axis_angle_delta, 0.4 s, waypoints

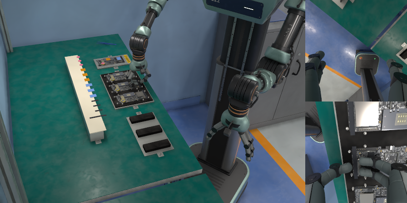R 183 -398 11, 0 0 -100, 82 -58 0, 12, tips 0 -16 130, 12 13 131, -12 13 130. L 514 216 202, 0 0 -100, 0 -100 0, 126, tips 0 75 145, 12 -74 147, -12 -74 147. Base. Camera 1338 431 1004, -67 -42 -61, -56 83 4

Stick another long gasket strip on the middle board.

right position: 0.4 -0.3 0.3; rotation: -0.65 -0.76 -0.05 4.2; gripper: 1.3; thumb: 0.0 -0.1 0.0; index: 0.0 0.1 0.1; middle: 0.0 0.1 0.1
left position: 0.0 0.0 0.0; rotation: 0.98 0.20 0.01 0.1
base: 0.0 0.0 0.0
